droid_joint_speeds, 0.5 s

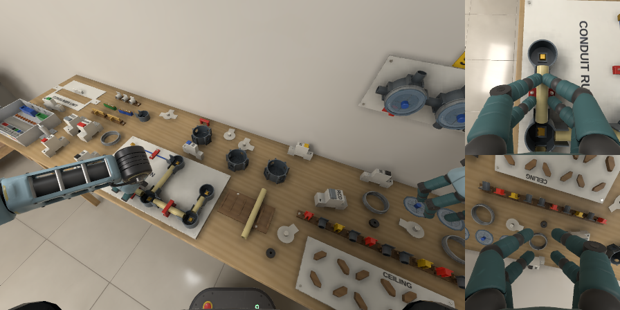R joints 94 110 -89 128 92 -95 -62, 299 -437 1072, -1 0 -100, 17 99 0, 23, tips 19 -19 131, 19 20 131, -19 20 131, -19 -20 131. L joints 58 59 -86 113 -140 92 34, 444 331 907, 21 46 -86, 91 -42 0, 0, tips 19 6 130, 19 -7 130, -19 -16 130, -19 15 131. Torso joints 782. Base. Head 0 52. Camera 128 -1 1475, 61 0 -79, 0 -100 0

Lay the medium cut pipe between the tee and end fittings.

[0.00, 0.00, 0.00, 0.00, 0.00, 0.00, 0.00, 0.79, 0.000, 0.000, 0.000, 0.000, 0.000, 0.000, 0.000, 0.000, 0.000, 0.000, 0.000, 0.000, -0.02, -0.02, -0.01, -0.03, -0.03, -0.03, 0.01, 1.00, 0.000, 0.000, 0.000, 0.000, 0.000, 0.000, 0.000, 0.000, 0.000, 0.000, 0.000, 0.000, 0.000, 0.000, 0.000, 0.000, 0.00, 0.00]
